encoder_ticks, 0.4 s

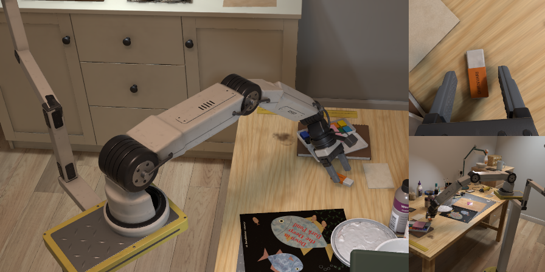R joints -8 86 46 -45 54 -66, 721 -23 30, 13 -56 -82, -97 -23 0, 48. Camera -288 -844 1209, 44 64 -63, 80 -60 -5
1957,3027,2572,1536,2663,1296,48

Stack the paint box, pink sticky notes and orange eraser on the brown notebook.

1962,3057,2536,1539,2666,1287,0
